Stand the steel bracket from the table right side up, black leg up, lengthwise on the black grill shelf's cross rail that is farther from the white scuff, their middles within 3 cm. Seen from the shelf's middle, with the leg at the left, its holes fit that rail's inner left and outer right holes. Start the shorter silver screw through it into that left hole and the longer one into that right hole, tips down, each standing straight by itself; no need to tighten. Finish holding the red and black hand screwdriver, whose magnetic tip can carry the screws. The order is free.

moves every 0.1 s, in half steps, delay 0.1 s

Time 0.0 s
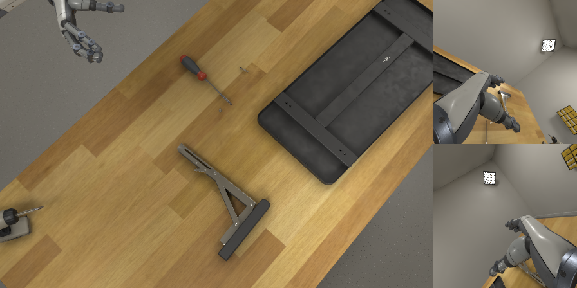C571 R437683378594513469471487405096t515488623i521606624m504606625r487607622l472604602e340712407 L517716439442514420419502559096t515512623i521394624m504394625r487393622l472396602e484764504

hold
R500506500 L500506500
R500520500e500520500 L500520500e498518500
R500536500e500536500 L500534500e500536500
R500542500e500542500 L500542500e502542500
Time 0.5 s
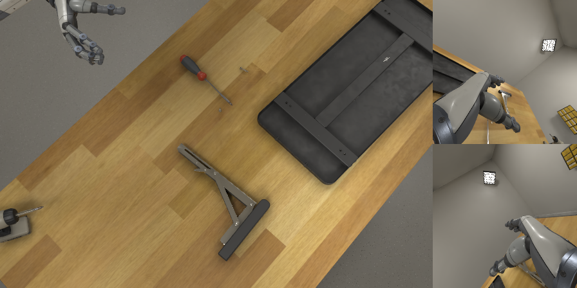C571 R437686378594513469471487405096t515488623i521606624m504606625r487607622l472604602e340713407 L517719439442514420419502559096t515512623i521394624m504394625r487393622l472396602e484765503

R500538500e500538500 L500538500e502540500
R500528500e500530500 L500528500e504532501
L500512500
hold
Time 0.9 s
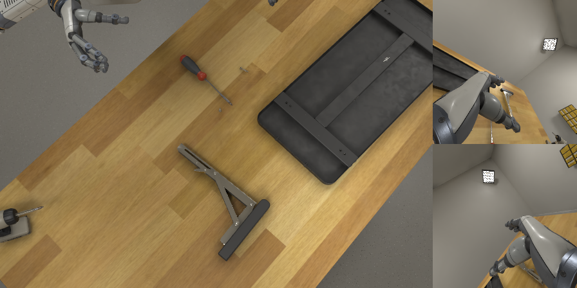C571 R437694378594513469471487405096t515488623i521606624m504606625r487607622l472604602e340722407 L517727439442514420419502559096t515512623i521394624m504394625r487393622l472396602e484774504

hold
hold
hold
L492516465503508479500t500499500i500501500r500502500l500501501
L484530428505516459500t500493502i500504501m500502500r500504500l500502501
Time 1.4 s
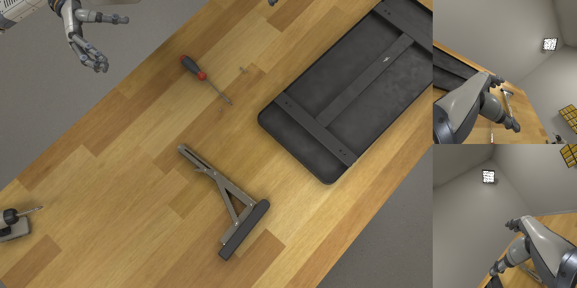C571 R437694378594513469471487405096t515488623i521606624m504606625r487607622l472604602e340722407 L517727439442514420419502559096t515512623i521394624m504394625r487393622l472396602e484774504

L482534414506520450500t500497501i500503501m500504500l500502501
L482536416506520450500t500497501i500503501m500505500r500504500l500502501
L480536418506518450500t500496501i500503501m500500501r500502500l500502501
L480536416506518450500t500489502i500506501m500500501r500503500l500503502
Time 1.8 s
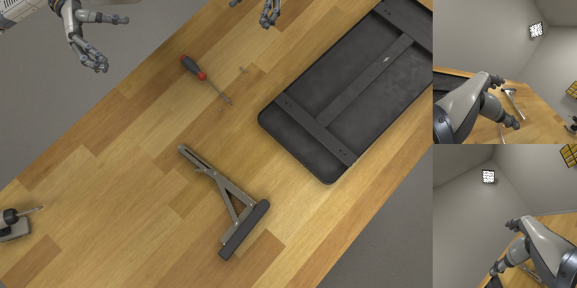C571 R437694378594513469471487405096t515488623i521606624m504606625r487607622l472604602e340722407 L513735422440538430433524570095t515508624i521398625m504397625r488398622l472398603e489775496

L480536416506518450500t500495501i500502501m500502500
L478536414506518450500t500486502i500507502m500507500r500504500l500503502
L478536416506518450500t500503498i500501499m500503499
L478536416506518450500t500503499m500504500r500504500l500503501
